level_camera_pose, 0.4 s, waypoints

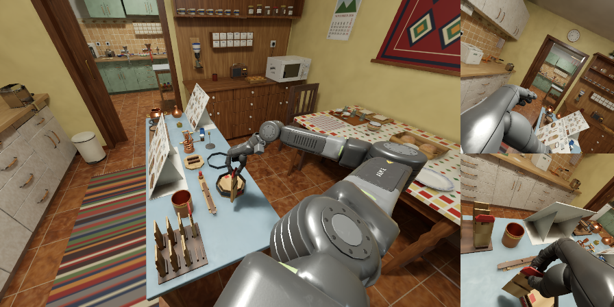R 17 464 494, -10 99 -11, -93 -6 36, 3, tips 16 37 125, 24 55 126, 7 55 126, -10 43 56, -22 42 51. L -420 161 195, 37 28 89, 86 26 -44, 96, tips 15 12 123, 21 -106 124, 4 -106 125, -13 -107 122, -28 -104 102. Base. Head -55 37. Camera 689, 0 60 80, 100 0 0
R504616374490599489407494536003t500500500i500500500m500500500r500500500l500500500 L395540299537528589586526456096t500500500i500500500m500500500r500500500l500500500 B500500500 E500500

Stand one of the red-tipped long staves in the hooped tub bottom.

R508616380486599495433494574000t502514495i498493498m499493497r500499500
